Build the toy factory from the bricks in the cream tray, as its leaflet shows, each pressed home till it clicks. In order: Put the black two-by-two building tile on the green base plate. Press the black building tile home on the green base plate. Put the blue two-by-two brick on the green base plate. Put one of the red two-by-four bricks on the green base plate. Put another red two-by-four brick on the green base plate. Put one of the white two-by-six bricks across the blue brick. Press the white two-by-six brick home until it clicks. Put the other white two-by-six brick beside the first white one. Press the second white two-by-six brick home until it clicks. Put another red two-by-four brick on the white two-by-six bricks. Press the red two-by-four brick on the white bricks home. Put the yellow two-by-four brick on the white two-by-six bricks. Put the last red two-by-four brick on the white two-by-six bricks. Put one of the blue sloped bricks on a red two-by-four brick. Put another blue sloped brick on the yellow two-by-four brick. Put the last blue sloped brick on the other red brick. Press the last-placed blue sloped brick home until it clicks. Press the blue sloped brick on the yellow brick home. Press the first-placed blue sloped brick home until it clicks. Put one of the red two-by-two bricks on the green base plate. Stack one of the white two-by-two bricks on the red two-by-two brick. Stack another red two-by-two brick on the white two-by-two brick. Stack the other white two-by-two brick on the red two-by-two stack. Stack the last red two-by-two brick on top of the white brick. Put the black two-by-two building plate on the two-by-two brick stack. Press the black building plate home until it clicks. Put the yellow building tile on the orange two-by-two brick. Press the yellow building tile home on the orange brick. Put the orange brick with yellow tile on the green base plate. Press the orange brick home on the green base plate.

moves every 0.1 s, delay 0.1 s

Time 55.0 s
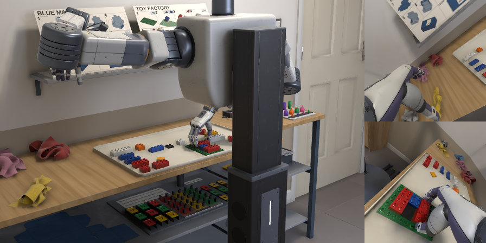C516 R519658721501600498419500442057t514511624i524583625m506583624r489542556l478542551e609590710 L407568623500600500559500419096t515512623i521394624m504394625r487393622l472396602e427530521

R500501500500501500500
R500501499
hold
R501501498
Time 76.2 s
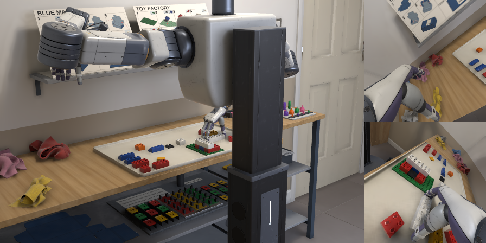C516 R535661749500600500418500443095t515490624i524601625m506600625r490540566l479539560e608575720 L407568623500600500559500419096t515512623i521394624m504394625r487393622l472396602e427530521

Rt501530504i499484502m500486500
Rt501528503i499484502r500500497l501501497
Rt501528503r500500497l501501497
hold
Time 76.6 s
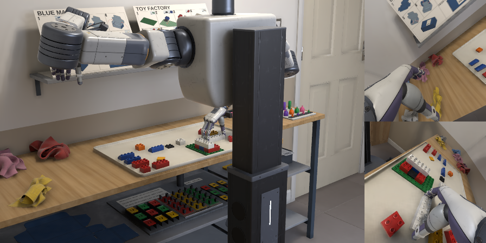C516 R535661749500600500418500443091t515493624i524599625m507599625r490540561l479540555e608575720 L407568623500600500559500419096t515512623i521394624m504394625r487393622l472396602e427530521

Rr500500497l500500498
R500499500
R500497500r500501497l500500498
R500490499500497500500
R499483497500493500500
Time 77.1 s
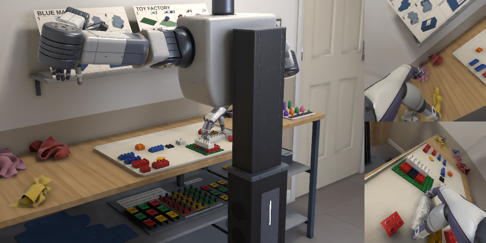C516 R535659748500600500419500441091t515493624i524599625m507599625r490541558l479540553e608574720 L407568623500600500559500419096t515512623i521394624m504394625r487393622l472396602e427530521

R498480491500485500500t500527503r500501498l500501499
R497481485500476500500
R496486481500470500500e487495508
R495490479500468500500m499486500r499501499l500501499
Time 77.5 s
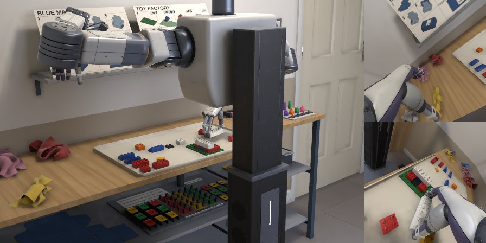C516 R534652743500600500441500419091t514493624i524599625m507599625r490542556l478541551e606572723 L407568623500600500559500419096t515512623i521394624m504394625r487393622l472396602e427530521

R495494479500468499500
R496497479500469499500
R496499478499469500500
R496499479499469500500
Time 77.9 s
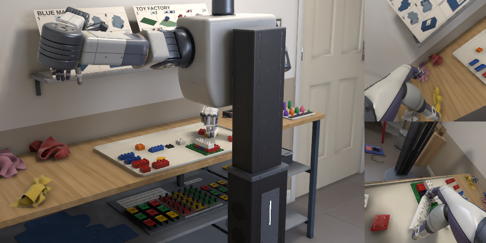C516 R532650734500600500484500401091t514493624i523599625m506599625r490542556l478542551e599572725 L407568623500600500559500419096t515512623i521394624m504394625r487393622l472396602e427530521

R495499478500468500500e480501505
R495500478500468500500e479500505
R495500478500470499500
R496501478500472499500
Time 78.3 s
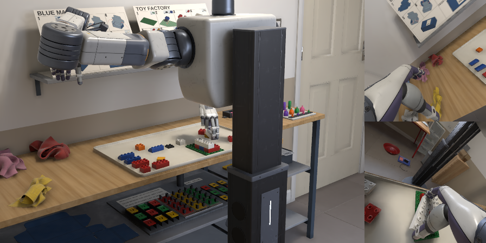C516 R530650724500600500530500405091t514493624i523599625m506599625r490542556l478542551e591573727 L407568623500600500559500419096t515512623i521394624m504394625r487393622l472396602e427530521

R496503480500475500500
R497504483500480500500
R498506489500488500500
R499507494499493500500
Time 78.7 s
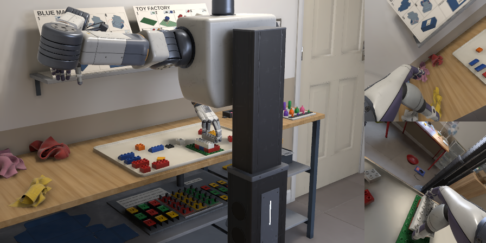C516 R529652717500600500557500418091t514493624i523599625m506599625r490542556l478542551e585575727 L407568623500600500559500419096t515512623i521394624m504394625r487393622l472396602e427530521

R500505497
R500502499
hold
hold
R499501500
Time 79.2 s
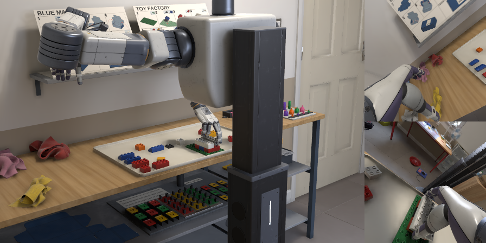C516 R529653717500600500559500419091t514493624i523599625m506599625r490542556l478542551e584576726 L407568623500600500559500419096t515512623i521394624m504394625r487393622l472396602e427530521

R498503499
R498503499
R499503500
hold
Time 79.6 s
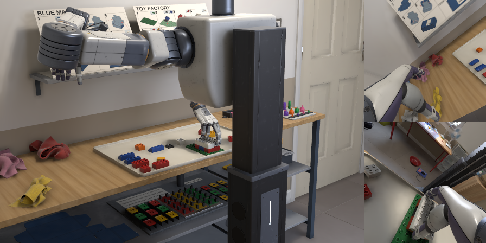C516 R528654716500600500559500419091t514493624i523599625m506599625r490542556l478542551e584576726 L407568623500600500559500419096t515512623i521394624m504394625r487393622l472396602e427530521

R499501500t500526503i500484502m500486500r500501500
hold
R499502499
hold
R500502499
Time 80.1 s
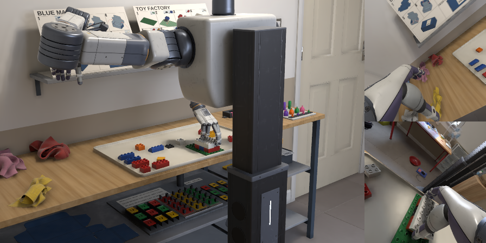C516 R528654716500600500559500419091t515493624i524599625m506599625r490543556l478542551e583576726 L407568623500600500559500419096t515512623i521394624m504394625r487393622l472396602e427530521

R501502499
R501502500
hold
R500504500
R500507500
R500508500
R500505500
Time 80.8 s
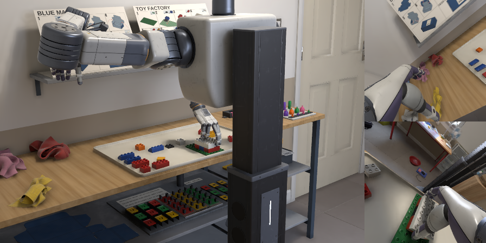C516 R528654716500600500559500419092t515492624i524599625m506599625r490543556l478542551e583577726 L408568623500600500559500419096t515512623i521394624m504394625r487393622l472396602e427530521

R500502500
R500502500
R500502500
hold
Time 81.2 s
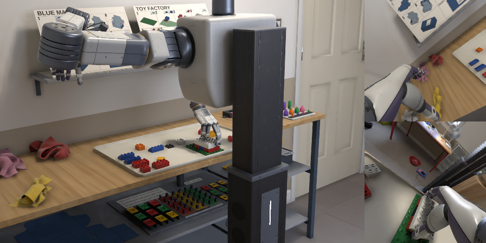C516 R528654716500600500559500419091t515492624i524599625m506599625r490543556l478542551e584577726 L407568623500600500559500419096t515512623i521394624m504394625r487393622l472396602e427530521

hold
R500501500
R500500501500500500500
hold
R499501501t500525503i499484502
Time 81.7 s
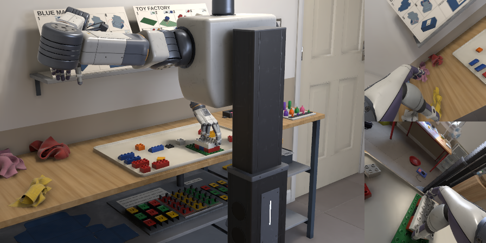C516 R528654716500600500558500419091t514493624i524599625m506599625r490543556l478542551e584576726 L407568623500600500559500419096t515512623i521394624m504394625r487393622l472396602e427530521

R498501500
R498501499
R499501498
R500502498
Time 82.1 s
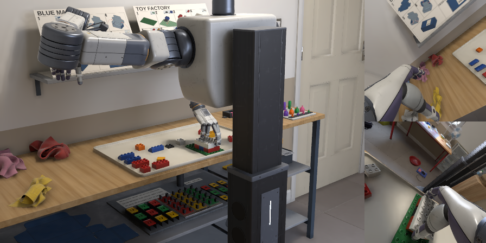C516 R527654716500600500559500419091t515492624i524599625m507599625r490543556l478542551e583577726 L407568623500600500559500419096t515512623i521394624m504394625r487393622l472396602e427530521

R501502499
R501502500
hold
R500503500
R500506500
R500508500
R500505500
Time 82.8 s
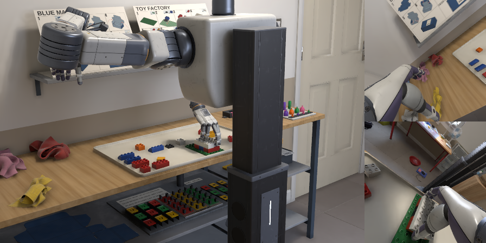C516 R528654716500600500559500419092t514492624i524598625m506598625r490543556l478542551e583577726 L407568623500600500559500419096t515512623i521394624m504394625r487393622l472396602e427530521

R500502500
R500502500
R500502500
hold
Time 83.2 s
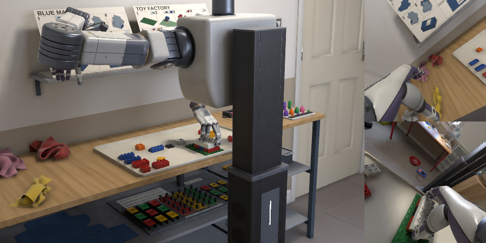C516 R528654716500600500559500419091t514492624i524598625m506598625r490543556l478542551e583577726 L407568623500600500559500419096t515512623i521394624m504394625r487393622l472396602e427530521

hold
R500501500t500513502i499492501m500494500
Rt500501500i500500501m500500501
R500500500t500498499i500502500m500502500
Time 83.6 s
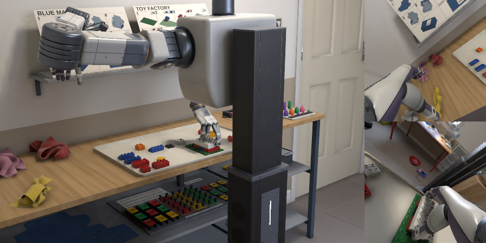C516 R528654716500600500559500419093t514491624i524599625m506599625r490543556l478542551e583577726 L407568623500600500559500419096t515512623i521394624m504394625r487393622l472396602e427530521

R500498500t500496499i500502500m500504500
R500490499500500500500i500505499m500507500r500499502l500499501e501493503
R502481497499500499500i500506499m500506500r500500504l501498505
R507478490496500497500t501500500r500499504l500499504
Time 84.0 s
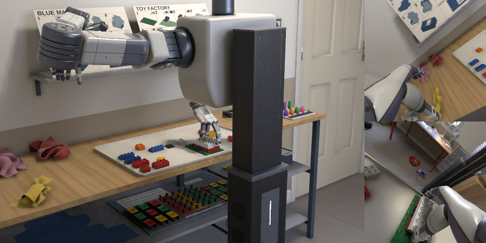C516 R528650716500600499559499419096t514487623i524605624m507606626r490542558l478540552e584574727 L407568623500600500559500419096t515512623i521394624m504394625r487393622l472396602e427530521

R513481483494500495500r500498506l501498504
R515489480494500495500i500501500l501499504
R514497480494500496500r500499504l501500504
R510502485496500497500
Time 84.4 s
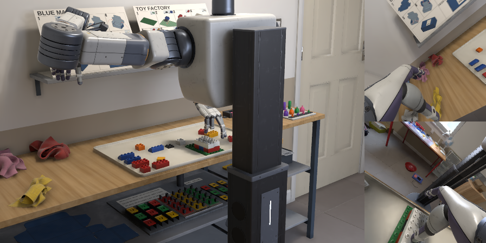C516 R534645707507599491558489420096t515488623i524606624m507607626r490540564l479539558e588574727 L407568623500600500559500419096t515512623i521394624m504394625r487393622l472396602e427530521

R507504492498500498500r500500502
R503507496l500500501
R501510498
R500515500
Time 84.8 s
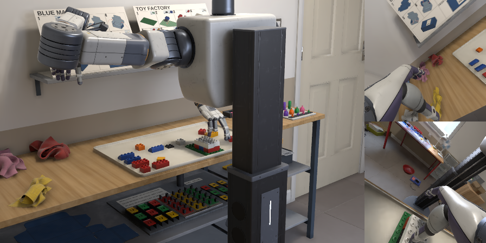C516 R535648705508599489558486420096t515488623i524606624m507607626r490540566l479539560e588576726 L407568623500600500559500419096t515512623i521394624m504394625r487393622l472396602e427530521

R500518501
R500521501
R500526501
R500526503t500502501
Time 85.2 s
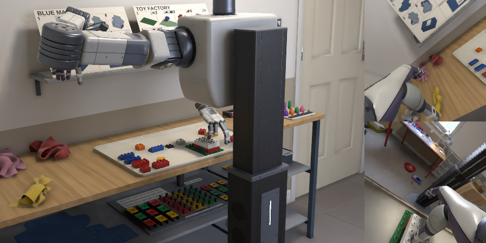C516 R536650704505600493558492419096t516485622i524606624m507607626r490540566l479539560e589576725 L408567622500600501559501419096t515512623i521394624m504394625r487393622l472396602e427530521

R499526504t499504501
Re484510498
R498517505t499508503
R499507505t498508503
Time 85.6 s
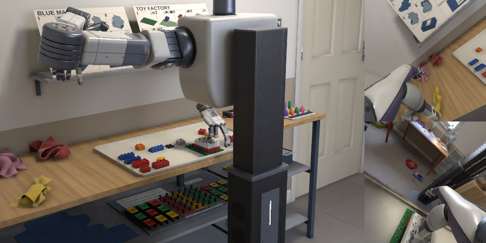C516 R535652704503600496558495418096t517484621i524606624m507607626r490540566l479539560e590576725 L408568622500600500559500419096t515512623i521394624m504394625r487393622l472396602e427530521

R500496504t498508503
R500488503t498508502
R500483501t498507502
R500486498
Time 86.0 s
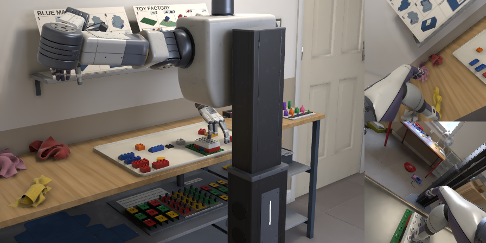C516 R535648706507599490558488419096t515492624i524606624m507607626r490540566l479539560e589575726 L407568624500600500559500419096t515512623i521394624m504394625r487393622l472396602e427530521

Rt500497499
Rt501496499
Rt501496499
hold
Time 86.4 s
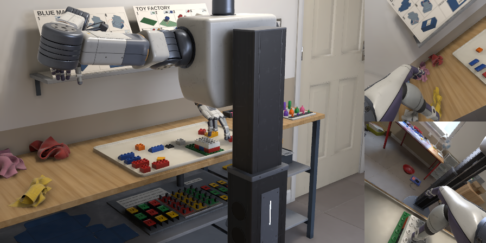C516 R535646705508599489558486420096t515489623i524606624m507607626r490540566l479539560e589575726 L407568623500600500559500419096t515512623i521394624m504394625r487393622l472396602e427530521

hold
R491496493t500511501i500485501m500488500
R479494486501500501500
R466496479502499501500t500513500i500487500m500489499
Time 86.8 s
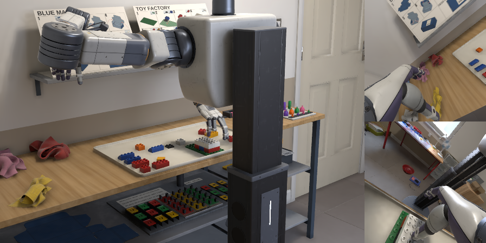C516 R531645702508599489558487420083t515497624i524593626m507597626r490540566l479539560e586576726 L408568623500600500559500419096t515512623i521394624m504394625r487393622l472396602e427530521

R457499474502499501500t500511500i500489500m500489500e461508498
R453500471502499502500t500513500i500489500m500488500e456508496
R453500469503499503500t500507500i500495500m500488500e455509493
R453500468503499503500t500505500i500496500m500495500e454509490
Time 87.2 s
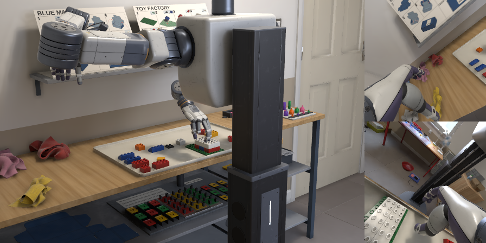C516 R512645691506600493560491420057t515510624i524581625m506583625r490540566l479539560e568579725 L407568623500600500559500419096t515512623i521394624m504394625r487393622l472396602e427530521

R452500469503499502500t500501500i500499500m499500500
R452501470503499502500t500507500i500495500m500498500r500500499l500500499
R453502470502499503500t500502500i500499500r500499500l501500500
R455505470502499503500t500509499i500495499m500494499r500500499l500500499
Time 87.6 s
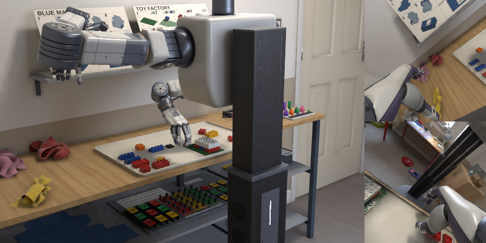C516 R492645678503600497561496421049t515515624i524578625m506580625r490540565l479539559e547583718 L407568623500600500559500419096t515512623i521394624m504394625r487393622l472396602e427530521

R457509471502499503500t500499500i500501500m500499500r500500501l500500501
R466515477502499502500i500502500e465504476
R476520485e475504480
R487519493m500501500
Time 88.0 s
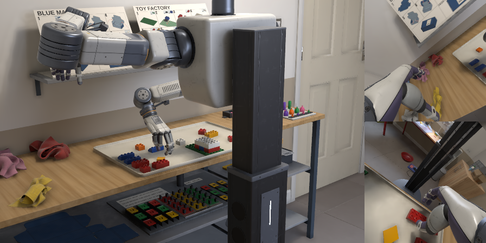C516 R476651668501600500562499422049t515515624i524579625m506579625r490540566l478539560e532585708 L407568623500600500559500419096t515512623i521394624m504394625r487393622l472396602e427530521

R496515497500500501500
R500508500
hold
hold
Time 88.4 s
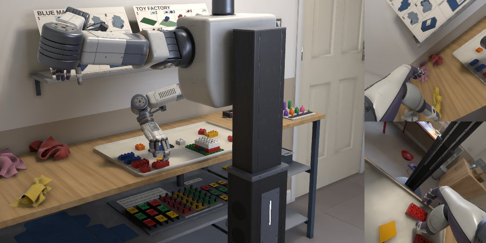C516 R475655668500600500562500422050t515514624i524580625m506580625r490540566l478539560e531586706 L407568623500600500559500419096t515512623i521394624m504394625r487393622l472396602e427530521

hold
R501510501t500505500i500495500m500495500
R502519502
R502518501t500505500i500495500m500495500
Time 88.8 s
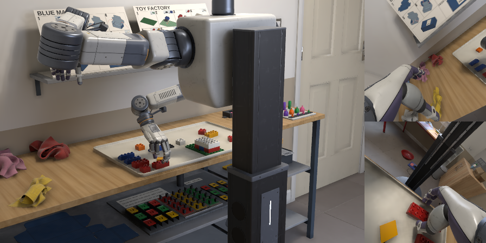C516 R476659668500600500562500422043t515518624i524576625m506576625r490540566l478539560e531588705 L407568623500600500559500419096t515512623i521394624m504394625r487393622l472396602e427530521

R501510500501500500500t500504500i500495500m500495500
Rt500504500i500495500m500495500
Rt500504500i500496500m500495500
Rt500504500i500496500m500495500
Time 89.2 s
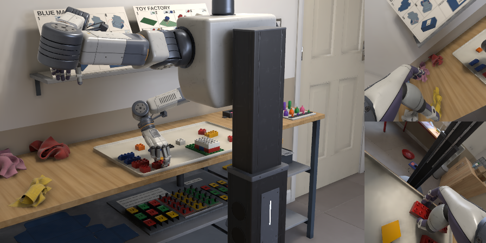C516 R476661668500600501562500422033t515522624i524570625m506570625r490540566l478539560e531589704 L407568623500600500559500419096t515512623i521394624m504394625r487393622l472396602e427530521

Rt500504500i500496500m500495500
Rt500504500i500496500m500495500
Rt500501500i499500500m500499500
R500499500t501514496i499495498m500494497r500500498l501500498
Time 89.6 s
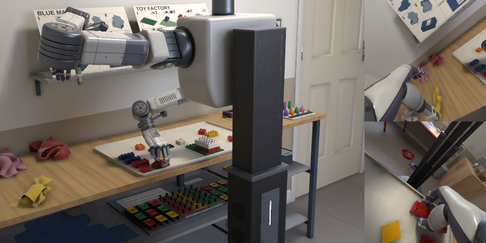C516 R476661668500600501562500422029t515523625i524568626m506567626r490540566l478539560e531589704 L407568623500600500559500419096t515512623i521394624m504394625r487393622l472396602e427530521

R500497501t502527491i498488496m499488494r500500497l501500497
R501487501t503535486i498483494m499483492r500500497
R504477503t503533487i498483495r500500497l501500497
R516471512t503533487r500500497
